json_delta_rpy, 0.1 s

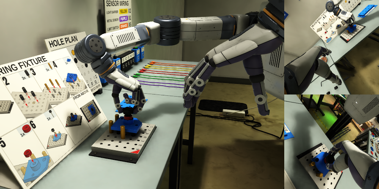R 558 -26 98, 0 0 -100, -100 -3 0, 31, tips 15 23 125, 24 68 126, 6 69 126, -10 40 66, -21 39 59. L 397 338 252, 0 0 -100, -87 50 0, 96, tips 15 12 123, 21 -106 124, 4 -106 125, -13 -107 122, -28 -104 102. Base. Camera 574 743 415, -7 -94 -33, -100 8 -1

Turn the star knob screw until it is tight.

{"right": {"position": {"x": -0.3, "y": 0.0, "z": 0.3}, "rotation": {"roll": 0.0, "pitch": 0.0, "yaw": -3.1}, "grip": 0.29, "thumb": {"thumb_x": -0.1, "thumb_y": 4.4, "thumb_z": -0.9}, "middle": {"middle_x": 0.0, "middle_y": -1.4, "middle_z": -0.8}}}
